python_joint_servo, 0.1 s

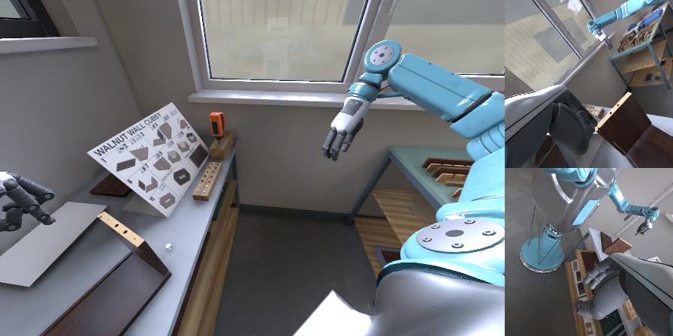R joints 45 94 -17 94 126 -105 -78, 351 -476 1037, -2 -11 -99, -1 99 -11, 36, tips 15 21 124, 21 72 126, 4 72 126. L joints 78 45 -43 95 106 -78 -29, 522 151 1041, 0 -28 -96, -25 93 -27, 0, tips 21 -44 80, 18 -48 125, 6 -43 74. Torso joints 236. Base. Head -35 39. Camera 169 -50 1300, 63 -45 -63, -58 -82 0
right.servo_j([0.791, 1.635, -0.295, 1.635, 2.206, -1.825, -1.365])
right.gripper.move(0.036)
right.move_thumb(0.015, 0.021, 0.124)
right.move_index(0.021, 0.072, 0.126)
right.move_middle(0.004, 0.072, 0.126)
left.servo_j([1.359, 0.786, -0.747, 1.667, 1.849, -1.353, -0.506])
left.gripper.move(0.000)
left.move_thumb(0.021, -0.044, 0.080)
left.move_index(0.018, -0.048, 0.125)
left.move_middle(0.006, -0.043, 0.074)
torso.move(0.236)
base.move(0.000, 0.000, 0.000)
head.move(-0.613, 0.684)

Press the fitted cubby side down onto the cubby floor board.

right.servo_j([0.791, 1.646, -0.300, 1.646, 2.214, -1.817, -1.362])
right.move_thumb(0.015, 0.020, 0.124)
right.move_index(0.021, 0.073, 0.125)
left.servo_j([1.355, 0.794, -0.743, 1.674, 1.853, -1.351, -0.507])
left.move_thumb(0.022, -0.044, 0.081)
left.move_index(0.017, -0.048, 0.124)
left.move_middle(0.006, -0.043, 0.075)
base.move(0.017, -0.025, -0.039)
